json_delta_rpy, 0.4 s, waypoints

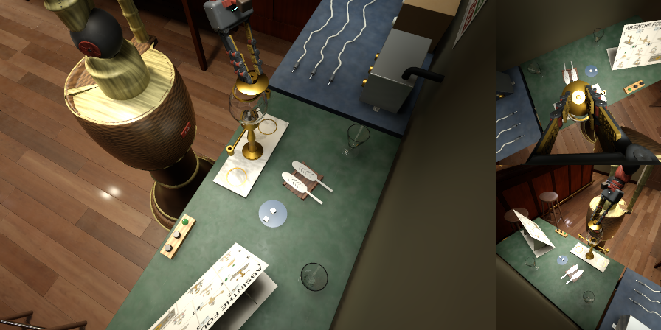R 459 51 1307, 39 -21 -90, -47 -88 0, 29. Base. Camera 701 -433 1862, -23 39 -89, 91 40 -6

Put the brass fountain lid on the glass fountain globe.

{"arm": {"position": {"x": -52.8, "y": 27.6, "z": -13.2}, "rotation": {"roll": -0.1, "pitch": 0.5, "yaw": 0.5}, "grip": 0.00}}
